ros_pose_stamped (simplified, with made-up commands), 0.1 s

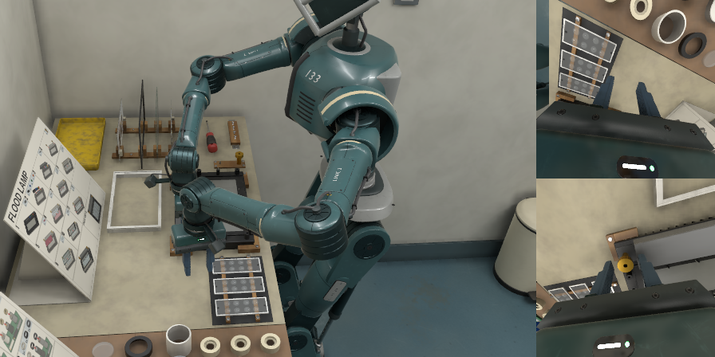R 420 90 78, 0 0 -100, -1 -100 0, 44. L 393 305 139, 0 0 -100, 98 20 0, 40. Base. Camera 428 1299 1124, -14 -79 -59, -99 13 7
right_pose: {position: {x: 0.4199, y: 0.0899, z: 0.0776}, orientation: {x: 1.000, y: -0.003, z: -0.001, w: 0.001}}
right_gripper: {position: 0.0440}
left_pose: {position: {x: 0.3930, y: 0.3054, z: 0.1389}, orientation: {x: -0.631, y: -0.776, z: -0.001, w: 0.000}}
left_gripper: {position: 0.0397}
base: {forward: 0.0000, left: 0.0000, turn_left: 0.000}

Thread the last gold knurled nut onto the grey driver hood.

right_pose: {position: {x: 0.4153, y: 0.0815, z: 0.0990}, orientation: {x: 1.000, y: -0.003, z: -0.001, w: 0.000}}
left_pose: {position: {x: 0.3963, y: 0.2762, z: 0.1346}, orientation: {x: -0.652, y: -0.758, z: -0.001, w: 0.000}}
base: {forward: 0.0001, left: 0.0000, turn_left: 0.000}
